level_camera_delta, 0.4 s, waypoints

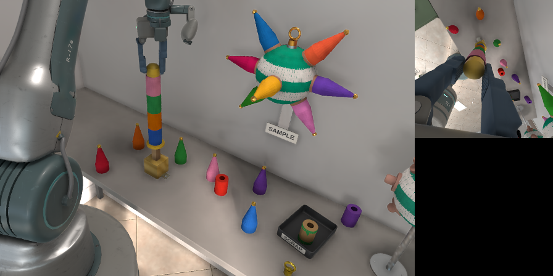R -121 389 918, 0 100 1, 97 0 24, 38. Base. Camera 799, 4 57 82, 100 -7 0

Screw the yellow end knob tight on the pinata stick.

R501500495500530500512 B500500500
